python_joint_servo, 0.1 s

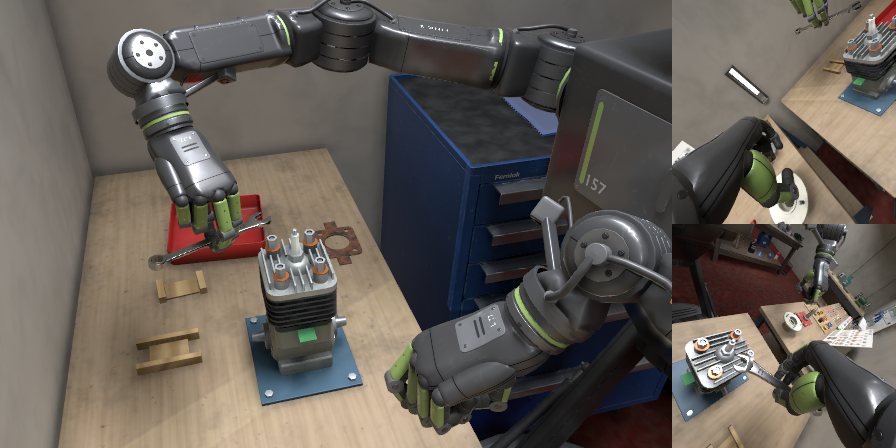R joints 101 29 -99 48 137 -92 -90, 565 -188 258, 3 2 -100, -33 94 1, 9, tips 15 34 124, 23 59 126, 6 58 124, -10 43 56, -22 42 51. L joints 100 55 -91 130 68 -70 57, 424 138 233, 0 0 -100, -92 39 0, 18, tips 17 -23 106, 17 -70 108, 6 -44 74, -10 -40 66, -21 -39 60. Torso joints 424. Base. Camera 659 437 706, -31 -76 -57, -92 38 0
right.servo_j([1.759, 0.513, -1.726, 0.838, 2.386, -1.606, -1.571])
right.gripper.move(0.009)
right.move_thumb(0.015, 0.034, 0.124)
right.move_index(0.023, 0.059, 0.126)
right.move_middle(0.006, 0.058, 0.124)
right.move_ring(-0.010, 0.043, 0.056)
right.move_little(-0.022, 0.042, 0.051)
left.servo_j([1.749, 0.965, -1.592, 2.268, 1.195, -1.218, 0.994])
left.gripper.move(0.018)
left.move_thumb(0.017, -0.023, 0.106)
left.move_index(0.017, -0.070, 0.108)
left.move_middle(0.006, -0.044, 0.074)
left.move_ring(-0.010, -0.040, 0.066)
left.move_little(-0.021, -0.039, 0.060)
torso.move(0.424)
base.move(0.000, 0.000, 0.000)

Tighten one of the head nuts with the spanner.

right.servo_j([1.755, 0.516, -1.726, 0.841, 2.384, -1.602, -1.573])
right.gripper.move(0.000)
right.move_thumb(0.015, 0.043, 0.121)
right.move_index(0.023, 0.054, 0.124)
right.move_middle(0.006, 0.054, 0.123)
right.move_ring(-0.011, 0.042, 0.056)
right.move_little(-0.021, 0.041, 0.051)
left.move_middle(0.007, -0.044, 0.074)
